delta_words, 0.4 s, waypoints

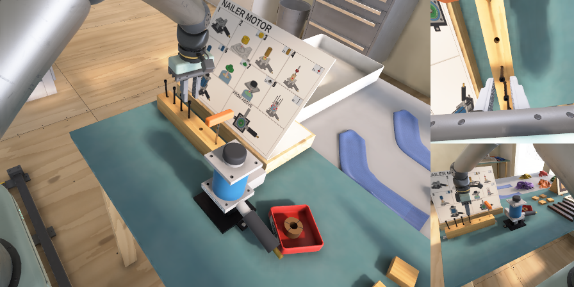R -23 517 697, -1 100 0, -84 0 -55, 24. Camera 1474, 7 71 70, 100 -9 0

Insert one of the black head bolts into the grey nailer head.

R down 18
